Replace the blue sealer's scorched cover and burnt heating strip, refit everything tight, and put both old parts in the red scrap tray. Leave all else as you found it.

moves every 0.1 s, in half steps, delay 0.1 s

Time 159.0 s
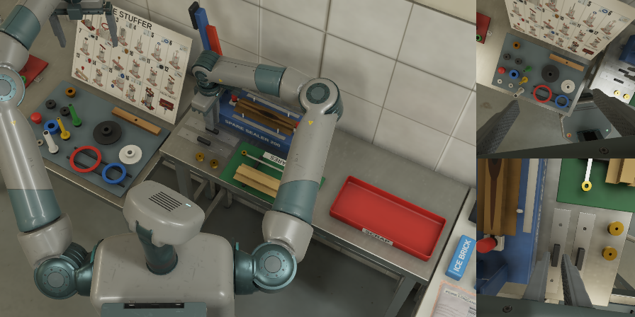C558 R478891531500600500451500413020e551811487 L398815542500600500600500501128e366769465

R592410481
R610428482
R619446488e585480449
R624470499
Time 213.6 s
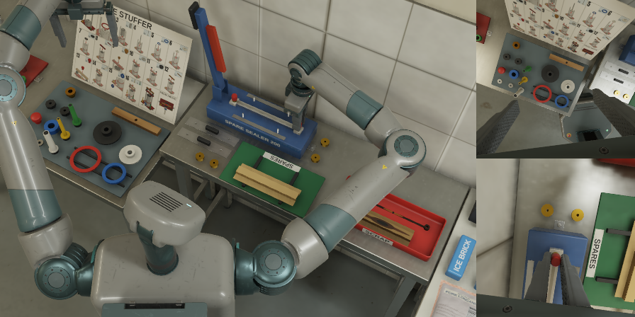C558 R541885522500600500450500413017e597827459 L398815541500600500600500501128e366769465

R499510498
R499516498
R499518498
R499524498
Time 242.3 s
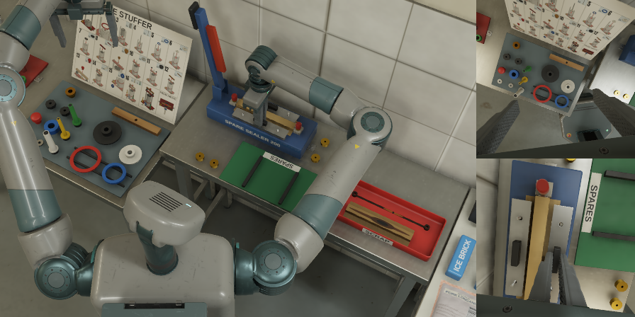C558 R512889528500600500450500413011e579827476 L398815542500600500600500501128e366769465

hold
hold
hold
hold
R499494498
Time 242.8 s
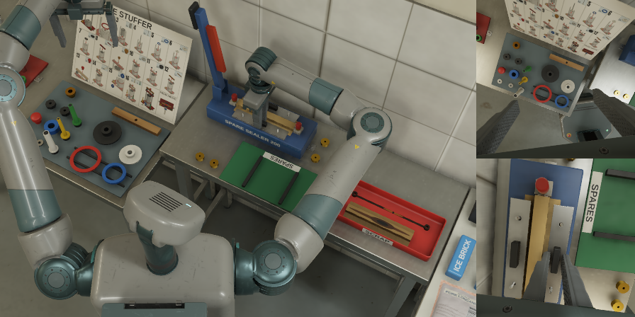C558 R512889528500600500450500413020e579827476 L398815542500600500600500501128e366769465

R499488498
R499480498
R498474494502496499500
R481468482502484499500
R459468465500466500500
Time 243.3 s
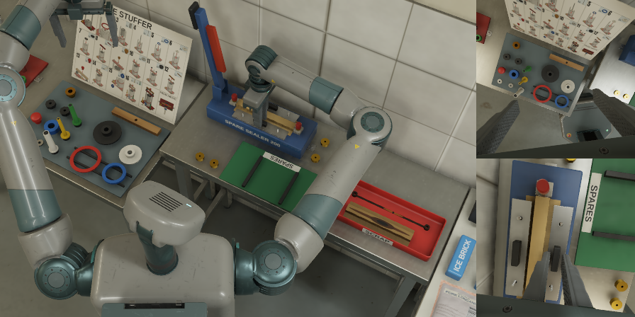C558 R512887528500600500451500413020e579825476 L398815542500600500600500501128e366769465

R430476443500444500500
R407486424500426500516
R391500412500414500500e452498531
R387512407500410500500e443498535
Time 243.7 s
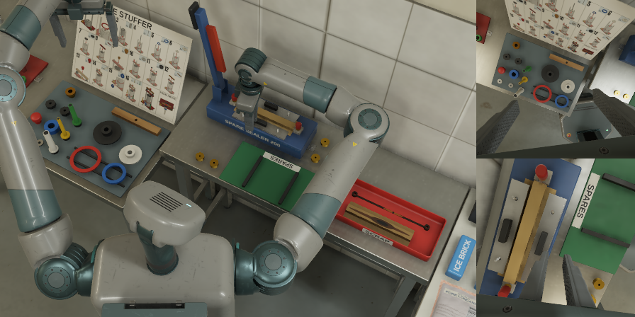C558 R501883520500600501480500402036e574824479 L398815541500600500600500501128e366769465

R387526407498410501500e438512539
R393538413498414501500e432518540
R416550429498424501500e445534534
R439552450500438500500e455534526
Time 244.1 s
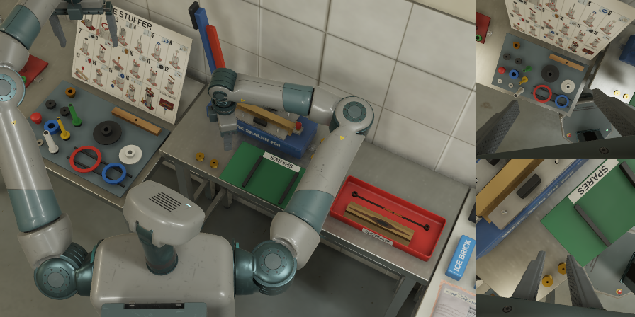C558 R483888505500600500530500404036e564826485 L398815541500600500600500501128e366769465

R466540471500460500500
R485522485
hold
hold
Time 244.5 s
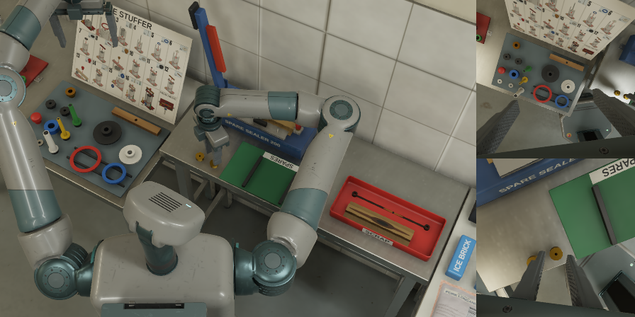C558 R477894501500600500550500414036e561829486 L398815542500600500600500500128e367769465

hold
hold
hold
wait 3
R502516499
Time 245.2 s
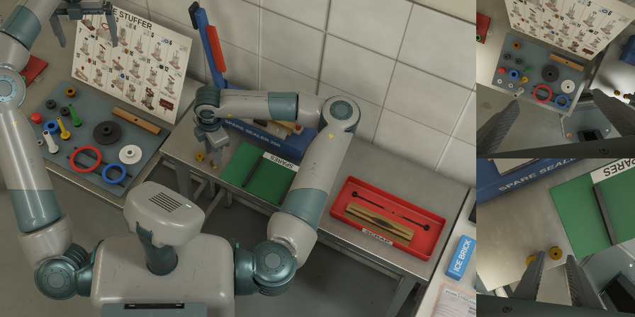C558 R478894500500600500550500414036e561829486 L398815541500600500600500501128e367769465

R500534500
R502542499
R499538498
R499526498
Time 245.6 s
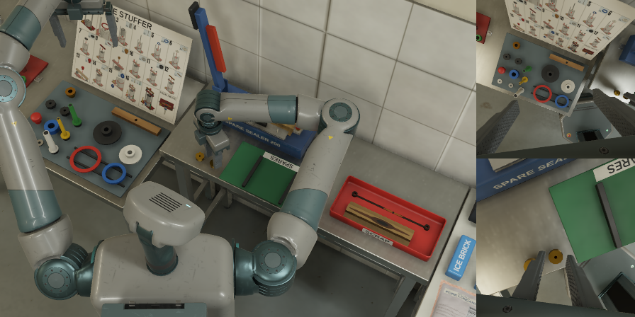C558 R478900501500600500550500414036e561833487 L398815542500600500600500501128e367769465

R499518498
R499510498
R502506499
R501502497
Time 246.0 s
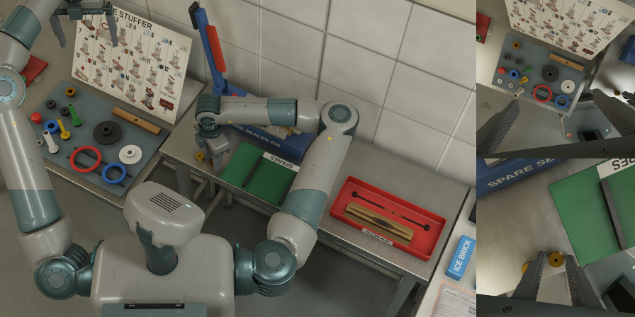C558 R478902501500600500550500414036e561834487 L398815541500600500600500501128e367769465

hold
hold
R499498498500500500480
hold
hold
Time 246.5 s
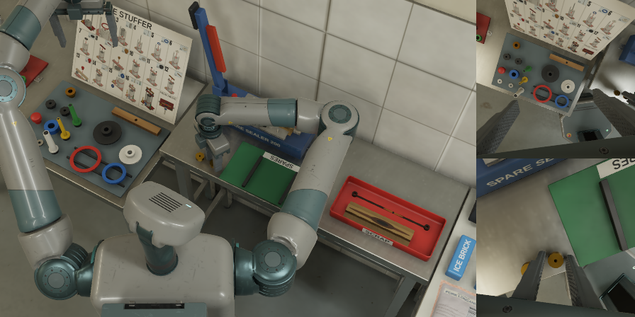C558 R478903500500600500550500414024e561834487 L398815541500600500600500501128e367769465

hold
hold
R501498497500500500492
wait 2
R500492500
R500482500500496500500
R505464507500478500500
R512446517500454500500
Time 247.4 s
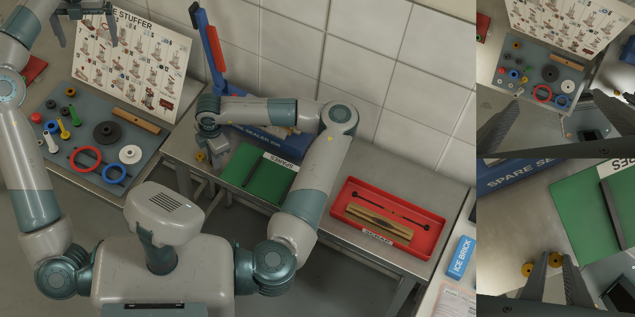C558 R478901501500600500551500414024e561833487 L398815542500600500600500501128e367769465

R525432537500428500500
R538424558500406500500
R549428575500396500500e519470488
R553432584500390500500
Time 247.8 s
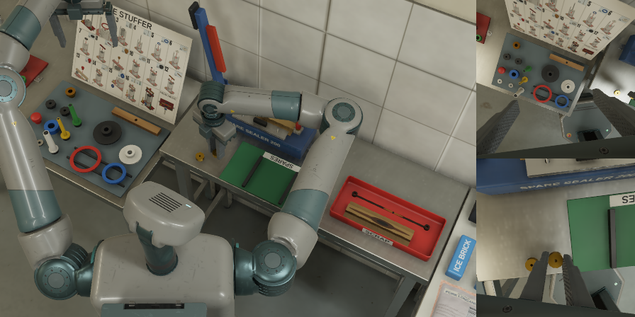C558 R482891507500600500581500441024e564829485 L398815541500600500600500501128e367769465

R557444589502390499500
R559450592502390499500
R560464594502392499500
R561476592502394499500
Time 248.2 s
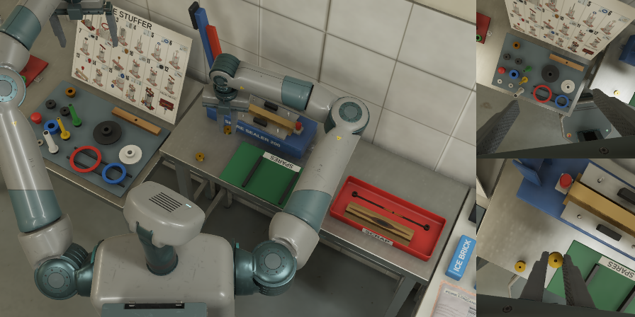C558 R491882522500600499600500498024e566826484 L398815541500600500600500501128e367769465

R551498578502406499500
R538516560502420499500
R524520536502446499500
R511514515
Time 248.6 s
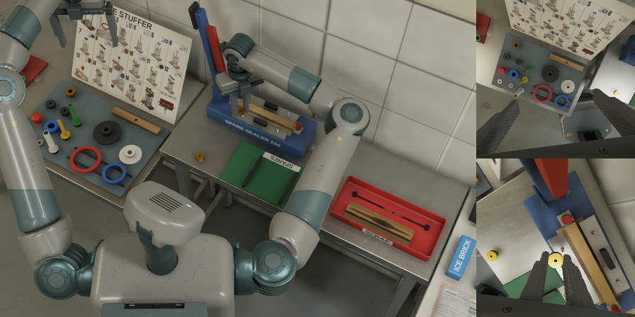C558 R499882535500600499588501547024e566828484 L398815542500600500600500501128e367769465

hold
hold
hold
hold
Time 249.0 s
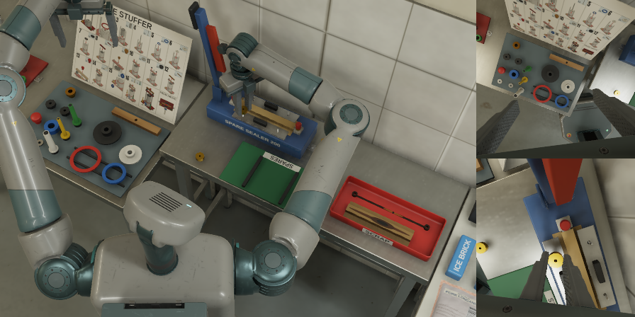C558 R500883536500600500584500554024e566829484 L398815541500600500600500501128e367769465

hold
R499498498
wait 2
R497500497
R497502497
R498506496
R499510498
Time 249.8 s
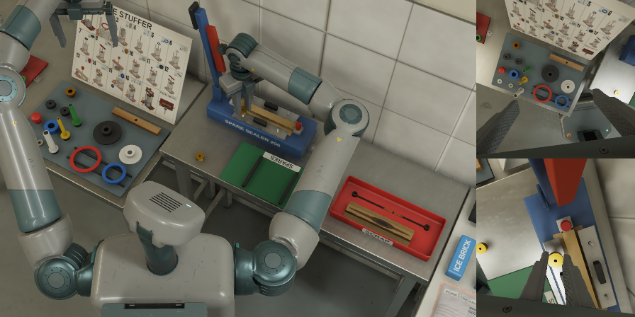C558 R499884536500600500584500554024e566829484 L398815542500600500600500501128e367769465

hold
hold
hold
hold
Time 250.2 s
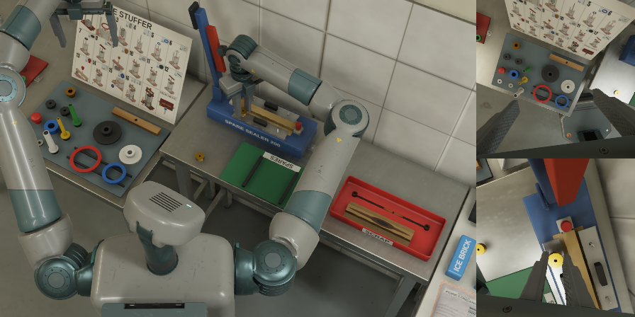C558 R499885536500600500584500554024e566830484 L398815542500600500600500501128e367769465

R501504497
R501510497
R501512497
R499508498500506500500
R499504498501546502500e500496500
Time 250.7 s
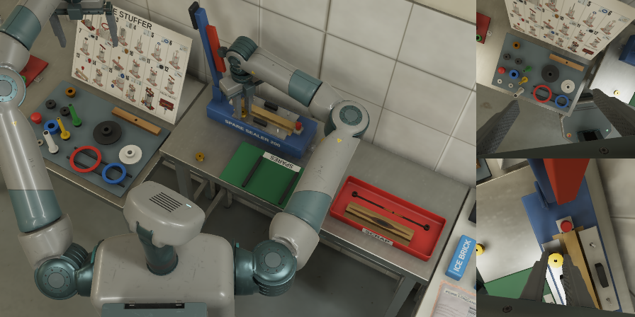C558 R499887536500600500584500554024e566831484 L398815542500600500600500501128e367769465

R499500498502590504500
R499500498502628504500
R499500498500642504500
R499500498499648507500
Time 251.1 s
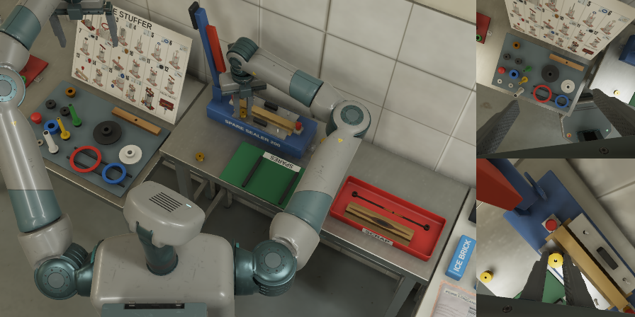C558 R499887536499600501600501499024e567830484 L398815541500600500600500501128e366769465

R499500498499648507500
R499500498499650507500
R499500498499650507500
R499500498498650505500e502498499
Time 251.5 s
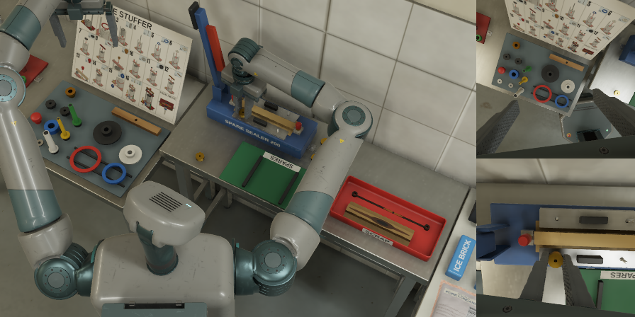C558 R499887536497600502566503425024e568830483 L398815541500600500600500501128e366769465

R499500498496650506500
R499500498495650504500
R499500498495650504500
R499498498495650504500e496494502
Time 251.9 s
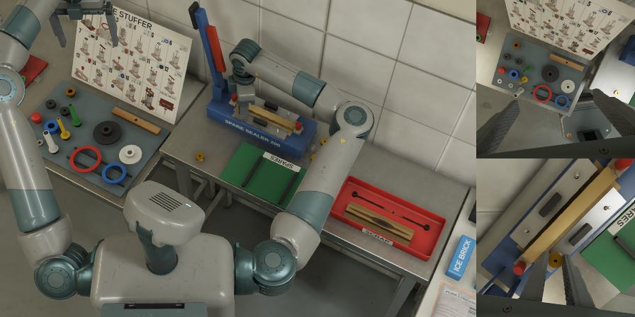C558 R499887536496600502489502401024e569829483 L398815541500600500600500501128e366769465

R499498498495648504500
R499498498493648505500
R499498498493650505500
R499498498493650505500e496492502
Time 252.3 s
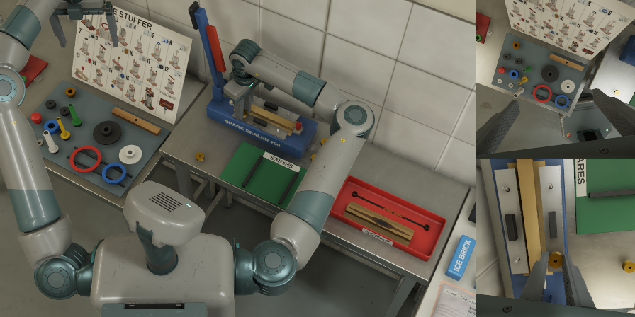C558 R499887536496600502419498441024e569828482 L398815541500600500600500501128e366769465

R499498498495650504500
R499498498495650504500
R499498498495650504500
R499498498493650505500
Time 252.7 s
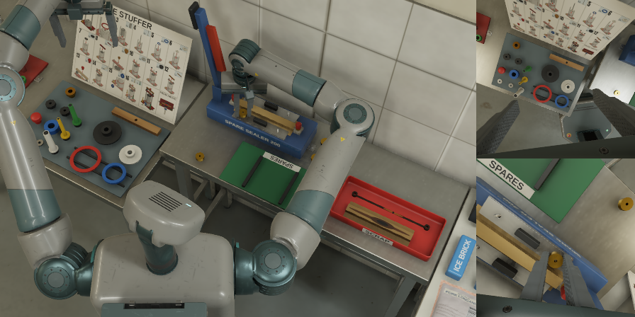C558 R499887536497600502402497520024e569826482 L398815541500600500600500501128e366769465

R499498498494650507500e496494502
R499498498494648507500
R499498498495634504500
R499498498498556501500
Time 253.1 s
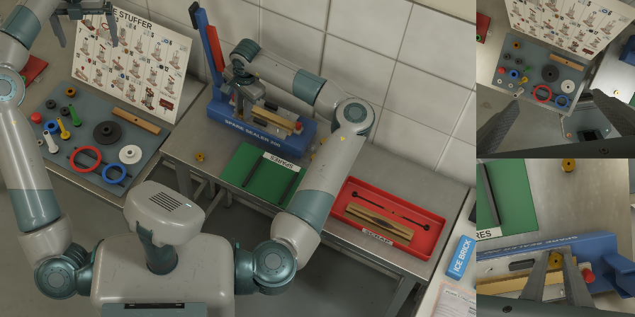C558 R499887536496600502448496585024e569825482 L398815541500600500600500501128e366769465

R499498498502468499510
R499498498504396498509
R499498498506364498500e495508504
R501498497507354495500
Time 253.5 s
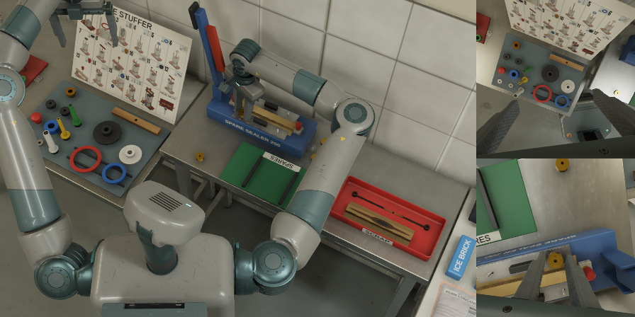C558 R499887536496600502424496564033e569826482 L398815542500600500600500501128e366769465

R501498497507352495500
R499498498507350497500
R499498498506350498500
R499498498506350498500
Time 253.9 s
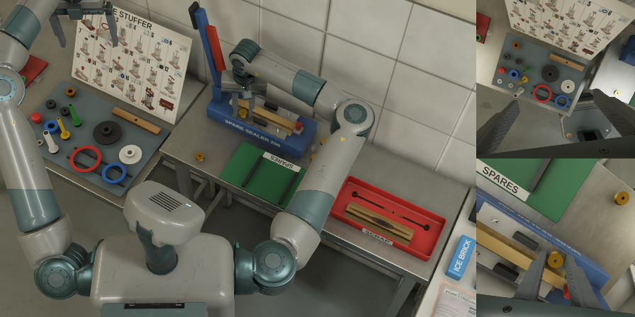C558 R499887536496600502401496487033e569827482 L398815541500600500600500501128e366769465

R499498498505352496500
R499498498507350497500e493506505
R499498498506350498500
R501498497506350498500
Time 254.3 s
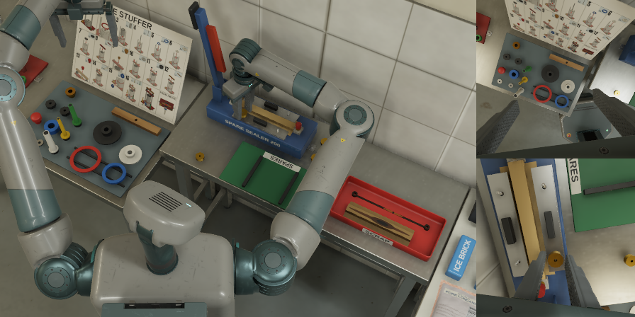C558 R499887536496600502443500418033e569828482 L398815542500600500600500501128e366769465

R501498497505352496500
R501498497507352495500
R499498498507352497500
R499498498506350498500e498502501
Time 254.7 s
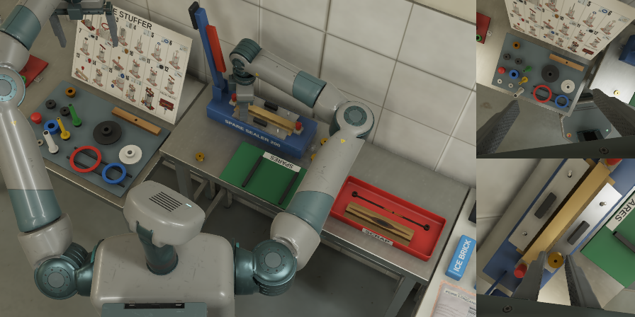C558 R499887536496600502522503403033e569830483 L398815542500600500600500501128e366769465

R499498498506350498500
R499498498505350496500
R499498498507350497500
R499498498507350497500
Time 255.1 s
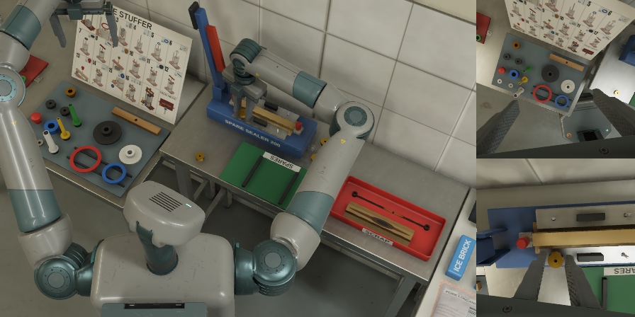C558 R499887536496600502587504451033e569830483 L398815541500600500600500501128e366769465

R499498498507350497500
R499498498505352496500
R498498496505358496500
R499498498503398497500
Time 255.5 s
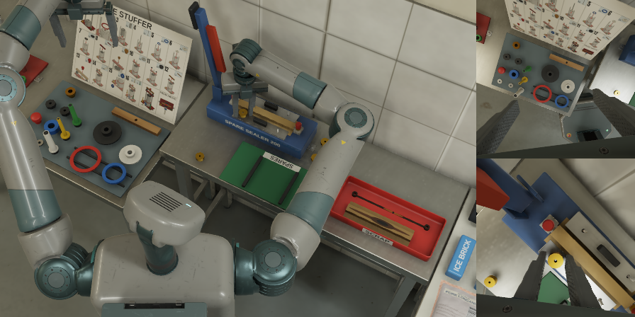C558 R499887536496600502595503531033e569832483 L398815541500600500600500501128e366769465

R501498497504442498500
R501498497502478499500
hold
hold
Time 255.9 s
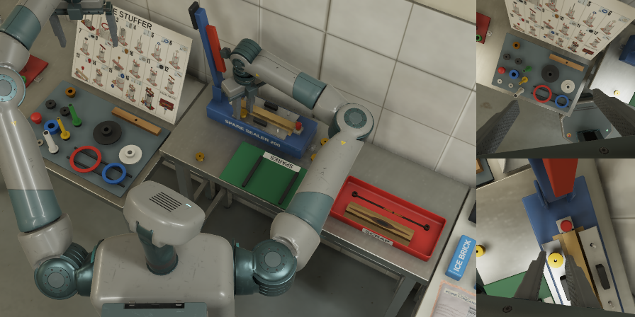C558 R499887536496600502584502554033e569832483 L398815541500600500600500501128e366769465

hold
R499498498498546501483
R499498498496592502500e496494502
R499498498494630502500
R499498498495644504500
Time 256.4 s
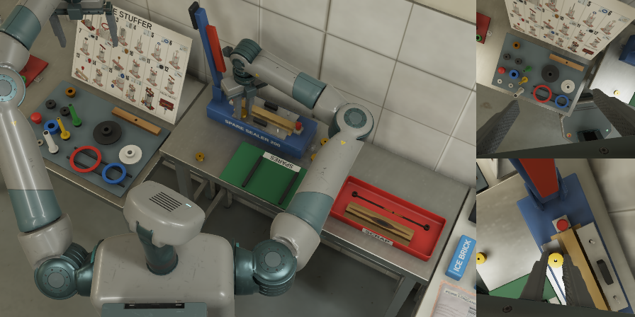C558 R499887536496600502596503529024e569831483 L398815541500600500600500501128e366769465

R499498498495648504500
R499498498495650504492
R499498498493650505500
R499498498493650505500e496494502
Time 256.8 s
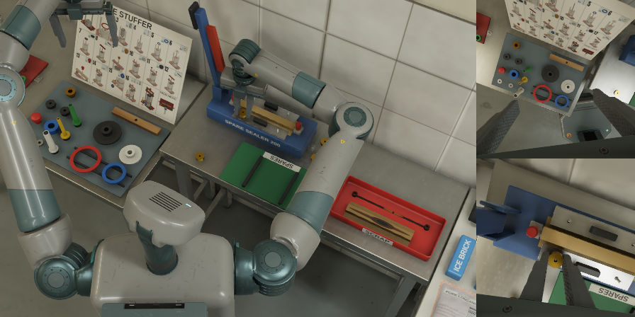C558 R499887536497600502586504449024e569831483 L398815541500600500600500501128e366769465

R499498498495650504500
R499498498495650504500
R499498498495650504500
R499498498495650504500
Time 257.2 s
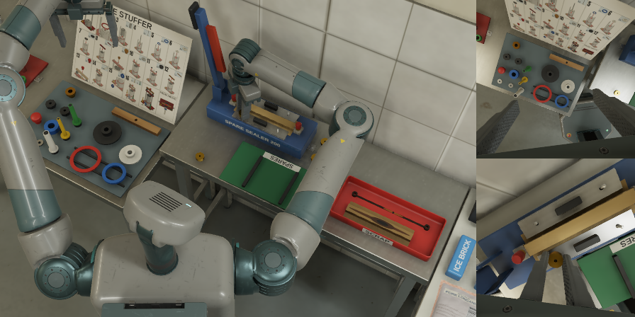C558 R499887536497600502520503402024e569829483 L398815541500600500600500501128e366769465

R499498498495650504500
R499498498495650504500e496490502
R499498498493648505500
R499498498493648505500
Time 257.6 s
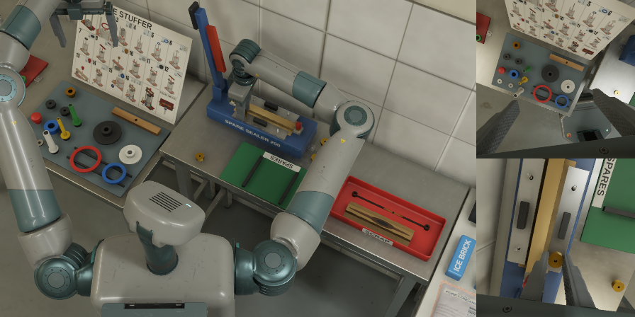C558 R499887536496600503441500419024e569828482 L398815541500600500600500501128e366769465

R499498498493650505500
R499498498493650505500
R499496498493650505500
R499496498493650505500
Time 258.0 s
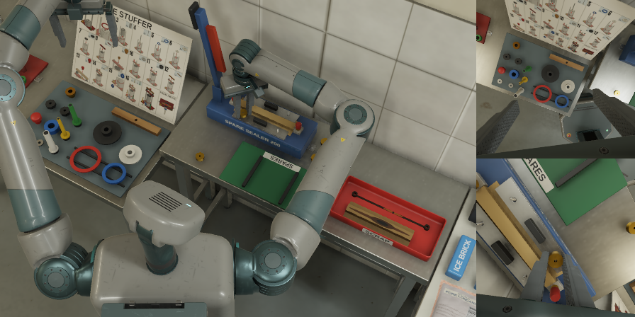C558 R499887536497600502401497489024e569827482 L398815541500600500600500501128e366769465

R499496498495650504500e499486498
R499496498495650504500
R499496498495650504500
R499496498495634504500
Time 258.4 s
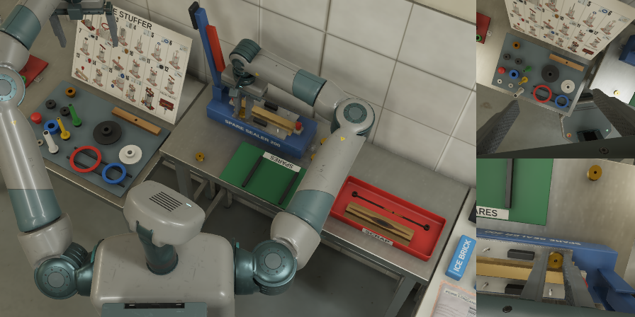C558 R499887536496600502425496567024e569825482 L398815541500600500600500501128e366769465

R499496498498556501500
R499496498502466499510
R499496498504396498509
R499496498506364498500
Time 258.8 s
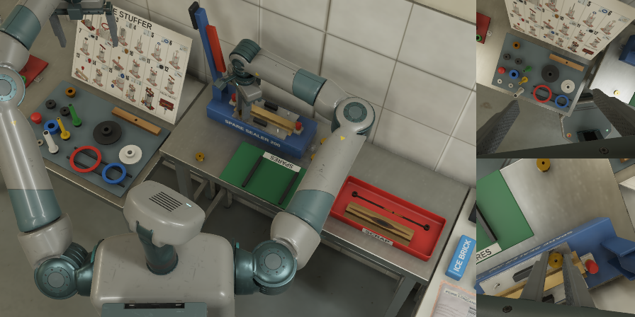C558 R499887536496600502445496583034e569825482 L398815542500600500600500501128e366769465

R501500497506354498500
R501500497505352496500
R499500498507350495500e493510505
R499498498507350497500
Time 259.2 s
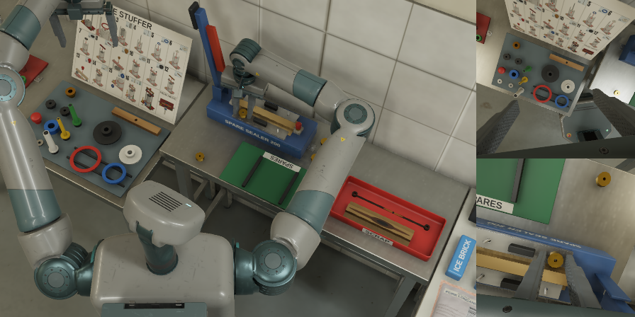C558 R500887536496600502402496518033e569827482 L398815541500600500600500501128e366769465

R499498498506350498500
R501498497506352498500
R499498498506352498500
R499498498507350497500e495506504
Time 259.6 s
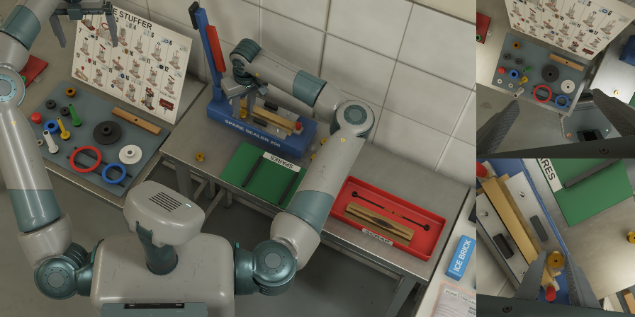C558 R499887536496600502420498439033e569829482 L398815541500600500600500501128e366769465

R499498498507350495500
R499498498507350495500
R498498496505352496500
R499498498506350498500
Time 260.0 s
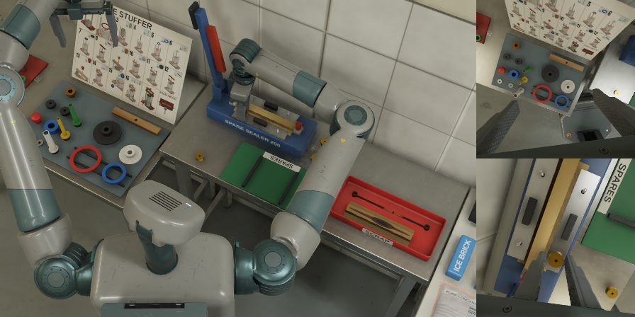C558 R499887536496600502492502400033e569829483 L398815541500600500600500501128e366768465

R499498498506350498500
R501498497506350498500
R501498497505352496500e496504502
R501498497507352495500
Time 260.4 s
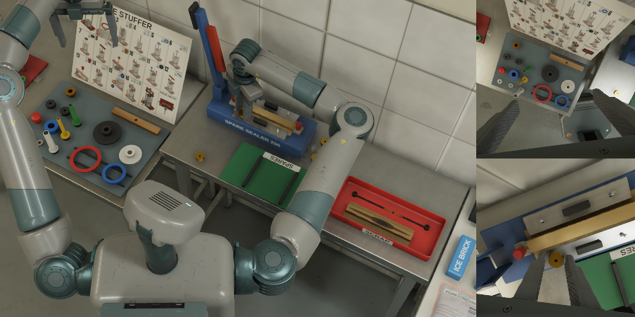C558 R499887536496600502568504427033e569831483 L398815542500600500600500501128e366769465

R499498498507352495500
R499498498507350497500
R498498496506350498500
R499498498505366496500
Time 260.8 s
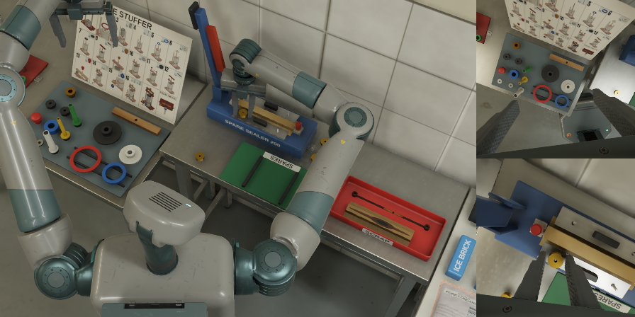C558 R499887536496600502600504501033e569831483 L398815541500600500600500501128e366769465

R499498498501442497500
R499498498498532501483e496494502
R499498498496604502500
R501498497495638504500
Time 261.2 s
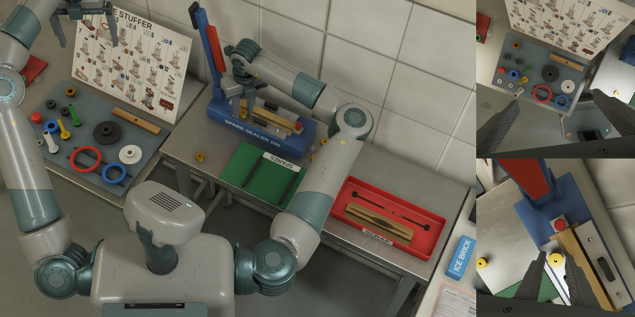C558 R499887536496600502596503527025e569831483 L398815542500600500600500501128e366769465

R499498498494646502500
R499498498495648504500
R499498498495650504500
R499498498495650504500
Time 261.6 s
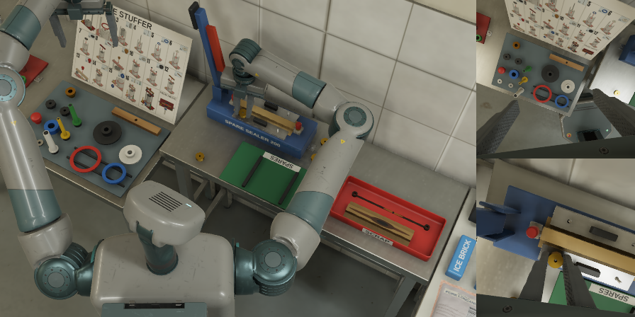C558 R500887536497600502586504450025e569830483 L398815541500600500600500501128e366769465

R499498498495650504500
R499498498495650504500e496492502
R499496498495650504500
R499496498495650504500
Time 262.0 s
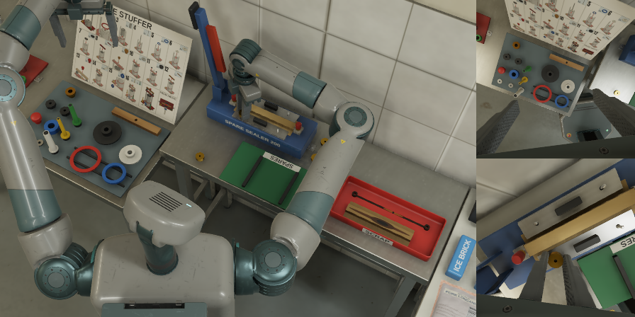C558 R499887536496600502520503402025e569829482 L398815541500600500600500501128e366769465

R499496498495648504500
R499496498495648504500
R499496498493650505500
R499496498493650505500e494490502
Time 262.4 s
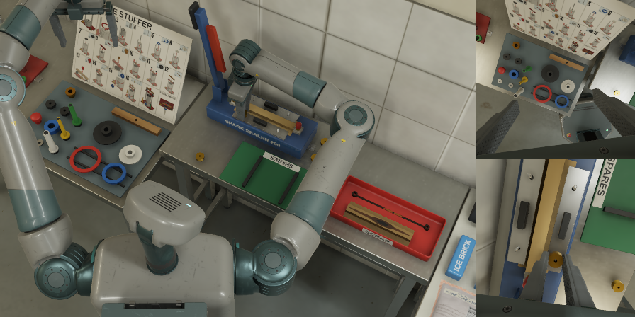C558 R499887536496600503441500419024e569829482 L398815541500600500600500501128e366769465

R499498498493650505500
R499498498493650505500
R499498498493650505500
R499498498493650505500
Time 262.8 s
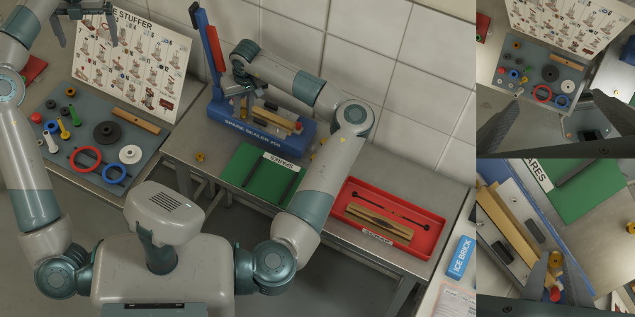C558 R499887536496600502401497489024e569827482 L398815541500600500600500501128e366769465

R499498498495650504500
R499498498495650504500
R499496498495650504500e494490502
R499496498495642504500
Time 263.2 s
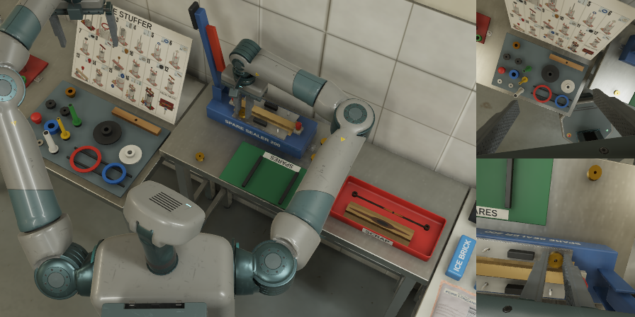C558 R499887536496600502426496567024e569826482 L398815541500600500600500501128e366769465

R499496498494602502500
R499496498498558501500
hold
hold
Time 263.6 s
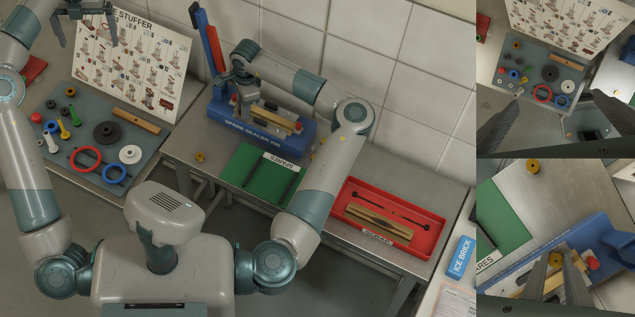C558 R499887536496600502471497596024e569825482 L398815542500600500600500501128e366769465

hold
R499496498500500500500
R499496498500474500510
R499496498502430499509
